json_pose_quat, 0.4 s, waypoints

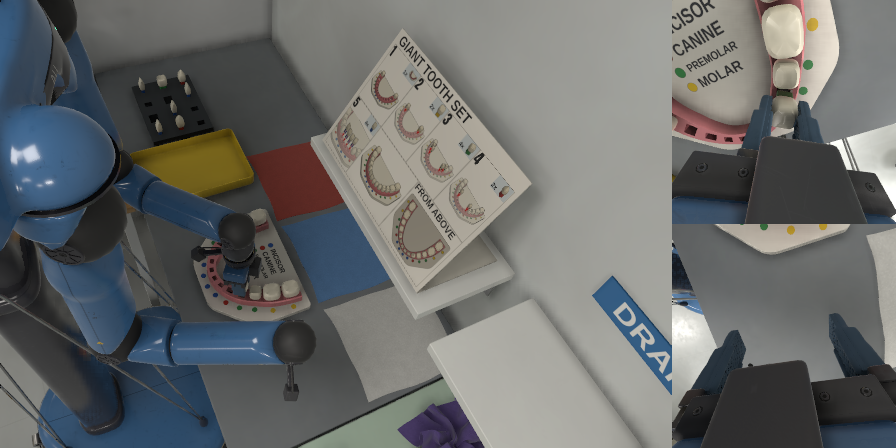R 340 -264 139, 2 36 -93, 100 -5 0, 94. L 317 -63 81, 1 0 -100, -53 -85 0, 26. Base. Camera 163 -695 1252, 30 50 -81, 92 -38 10
{"right": {"position": [0.340, -0.264, 0.139], "rotation": [0.125, -0.714, -0.676, -0.133], "gripper": 0.094}, "left": {"position": [0.317, -0.063, 0.081], "rotation": [0.001, -0.962, 0.274, -0.003], "gripper": 0.026}, "base": [0.000, 0.000, 0.000]}

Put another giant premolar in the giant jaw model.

{"right": {"position": [0.340, -0.263, 0.139], "rotation": [0.125, -0.715, -0.676, -0.132]}, "left": {"position": [0.318, -0.063, 0.077], "gripper": 0.000}, "base": [0.000, 0.001, 0.000]}
